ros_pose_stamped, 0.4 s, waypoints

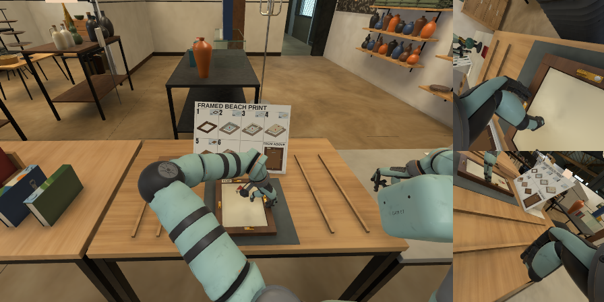R 561 -207 88, -5 12 -99, 69 72 5, 0, tips 18 37 68, 15 40 105, 5 37 62. L 509 205 42, 22 29 -93, 5 95 30, 45, tips 12 -11 104, 17 -68 105, 3 -68 105. Base. Camera 6 293 632, 81 5 -59, 7 -100 1
right_pose: {position: {x: 0.5613, y: -0.2073, z: 0.0884}, orientation: {x: -0.370, y: -0.926, z: -0.047, w: 0.048}}
right_gripper: {position: 0.0000}
right_thumb: {thumb_x: 0.0176, thumb_y: 0.0369, thumb_z: 0.0676}
right_index: {index_x: 0.0147, index_y: 0.0401, index_z: 0.1046}
right_middle: {middle_x: 0.0053, middle_y: 0.0366, middle_z: 0.0624}
left_pose: {position: {x: 0.5088, y: 0.2047, z: 0.0424}, orientation: {x: 0.042, y: 0.982, z: 0.150, w: 0.105}}
left_gripper: {position: 0.0449}
left_thumb: {thumb_x: 0.0124, thumb_y: -0.0107, thumb_z: 0.1040}
left_index: {index_x: 0.0173, index_y: -0.0682, index_z: 0.1054}
left_middle: {middle_x: 0.0034, middle_y: -0.0681, middle_z: 0.1050}
base: {forward: 0.0000, left: 0.0000, turn_left: 0.000}

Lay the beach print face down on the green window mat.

right_pose: {position: {x: 0.5620, y: -0.2066, z: 0.0881}, orientation: {x: -0.371, y: -0.926, z: -0.047, w: 0.048}}
right_thumb: {thumb_x: 0.0182, thumb_y: 0.0373, thumb_z: 0.0679}
right_index: {index_x: 0.0146, index_y: 0.0408, index_z: 0.1050}
right_middle: {middle_x: 0.0053, middle_y: 0.0366, middle_z: 0.0623}
left_pose: {position: {x: 0.5081, y: 0.2160, z: 0.0422}, orientation: {x: 0.042, y: 0.982, z: 0.152, w: 0.104}}
left_gripper: {position: 0.0459}
left_thumb: {thumb_x: 0.0125, thumb_y: -0.0104, thumb_z: 0.1040}
left_index: {index_x: 0.0179, index_y: -0.0697, index_z: 0.1054}
left_middle: {middle_x: 0.0033, middle_y: -0.0678, middle_z: 0.1050}
base: {forward: -0.0001, left: 0.0001, turn_left: 0.000}
